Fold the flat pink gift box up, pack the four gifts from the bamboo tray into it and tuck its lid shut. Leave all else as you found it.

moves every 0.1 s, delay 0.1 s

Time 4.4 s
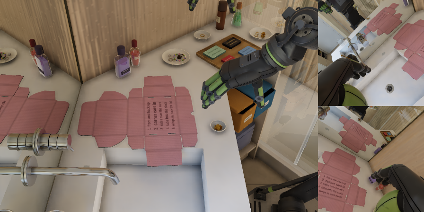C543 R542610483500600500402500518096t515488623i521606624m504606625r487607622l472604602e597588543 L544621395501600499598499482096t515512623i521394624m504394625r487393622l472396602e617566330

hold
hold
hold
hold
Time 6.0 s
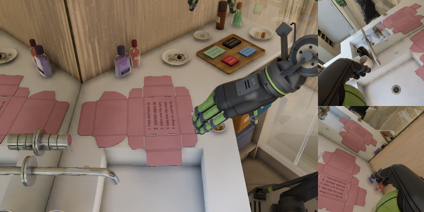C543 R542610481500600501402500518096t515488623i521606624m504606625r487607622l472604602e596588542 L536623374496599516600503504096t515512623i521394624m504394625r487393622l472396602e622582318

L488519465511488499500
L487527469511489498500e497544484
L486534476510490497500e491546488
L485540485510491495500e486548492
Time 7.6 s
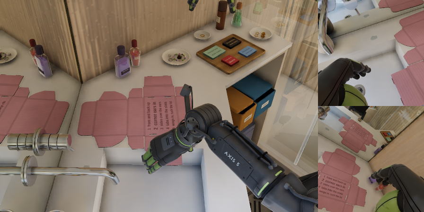C543 R541610481500600501402500518096t515488623i521606624m504606625r487607622l472604602e597588542 L509681409517594529598480508096t515512623i521394624m504394625r487393622l472396602e574637338

L495502541489508505500e472490534
L495499535489507506500e476488532
L496497530490506507500e480486529
L496496524491505506500e484488526
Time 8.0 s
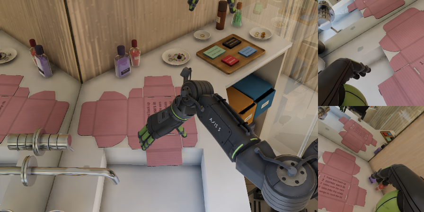C543 R542610482500600501402500518096t515488623i521606624m504606625r487607622l472604602e597588542 L506682424511599511599489500096t515512623i521394624m504394625r487393622l472396602e564632351

L497496519492504506500e488491522
L498496514494504505500e491491517
L499497509496503503500e494493512
L500497505498501502500
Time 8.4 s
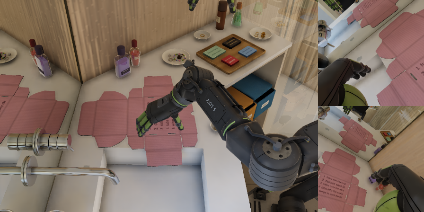C543 R542610482500600501402500518096t515488623i521606624m504606625r487607622l472604602e597587542 L504681430504600501600496495096t515512623i521394624m504394625r487393622l472396602e560628358

L501498502
hold
hold
hold
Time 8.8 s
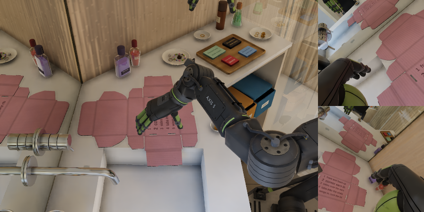C543 R542610482500600501402500518096t515488623i521606624m504606625r487607622l472604602e597587543 L504680431504600500600496495096t515512623i521394624m504394625r487393622l472396602e559628359

hold
L502498500
hold
L502498499
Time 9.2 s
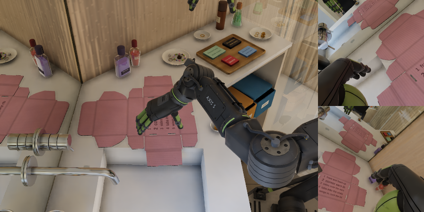C543 R542610482500600501402500518096t515488623i521606624m504606625r487607622l472604602e597587543 L505680431504600500600496495096t515512623i521394624m504394625r487393622l472396602e560627359

hold
hold
hold
R502500499
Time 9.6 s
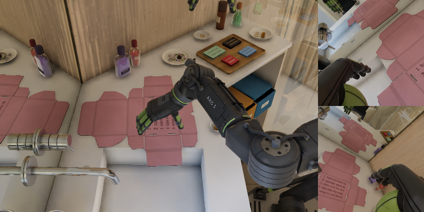C543 R542610482500600501402500518096t515488623i521606624m504606625r487607622l472604602e597587543 L505680431504600500600496495096t515512623i521394624m504394625r487393622l472396602e560627359

R502503496498500499500
R503507493496499497500
R505510490493498495500e499504501
R506513487491499493500e499504501
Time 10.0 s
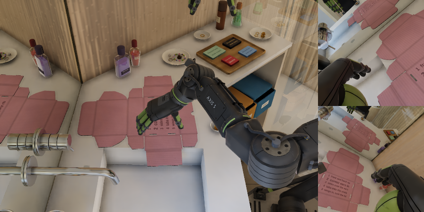C543 R543613478505600495401506516096t515488623i521606624m504606625r487607622l472604602e596589543 L505680431504600500600496495096t515512623i521394624m504394625r487393622l472396602e560628359

R508516484488499491500e498507502
R511518480486499489500e497510502
R513519477483500487500e497511502
R515519473480502484500e497512503
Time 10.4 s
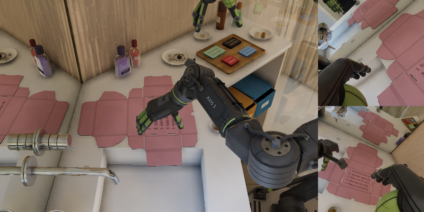C543 R547621469521594474404525512096t515488623i521606624m504606625r487607622l472604602e595592544 L505680431504600500600496495096t515512623i521394624m504394625r487393622l472396602e560628359

R518518470478504481500e496514503
R520515467476506479500e496516503
R522512465474509476500e497518504
R522508463472513471500e497519504
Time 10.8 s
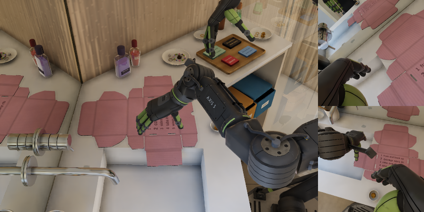C543 R557627453544568441419558506096t515488623i521606624m504606625r487607622l472604602e594599545 L505680431504600500600496495096t515512623i521394624m504394625r487393622l472396602e560628359

R520502463471516466500e497521504
R517497465471519462500e497523503
R511493468472523456500e498525504
R503492473473526450500e499526504
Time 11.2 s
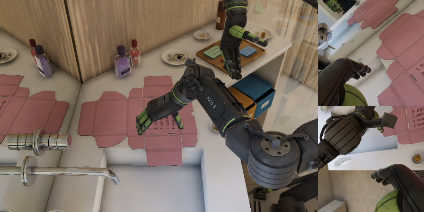C543 R564625436543507410464593490096t515488623i521606624m504606625r487607622l472604602e593608547 L505680431504600500600496495096t515512623i521394624m504394625r487393622l472396602e560628359

R493494478475528445500e500527504
R484499485477528441500e500528503 Le500502501
R475508492479529436500e501529502
R469520499481530432500e503527503
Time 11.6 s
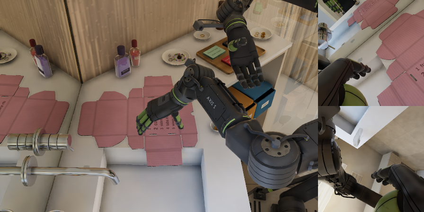C543 R554622429482460410537582456096t515488623i521606624m504606625r487607622l472604602e593619548 L505680431504600500600496495096t515512623i521394624m504394625r487393622l472396602e560627359

R468535504484530430500
R471546508486530431500
R478552511487530433500
R486556512489529436500
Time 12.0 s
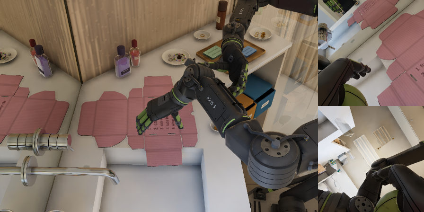C543 R539643433419500441559509420096t515488623i521606624m504606625r487607622l472604602e594630548 L505680431504600500600496495096t515512623i521394624m504394625r487393622l472396602e560628359

R494556512490529440500
R501550511492529446500e497509494
R505541511493529452500e495502494
R507533511493529458500e494500493
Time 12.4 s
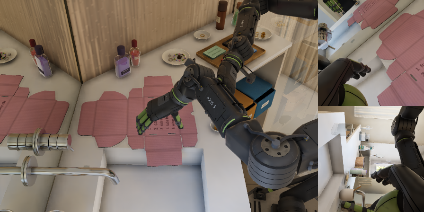C543 R538668439428564473506467406096t515488623i521606624m504606625r487607622l472604602e594635546 L505680431504600500600496495096t515512623i521394624m504394625r487393622l472396602e560628359

R509527511494529464500e493500491
R510520511495529469500e493499492
R511515511495529473500e493498492
R510512512495529477500e493497491
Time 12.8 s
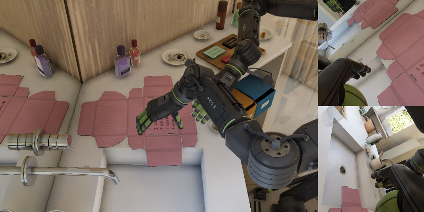C543 R543680445460591491449470419096t515488623i521606624m504606625r487607622l472604602e591635543 L505680431504600500600496495096t515512623i521394624m504394625r487393622l472396602e560628359

R510510512496529480500e493497491
R511508512497528483500e493497491
R511506512498526486500e494498492
R510504512498524488500e495498493
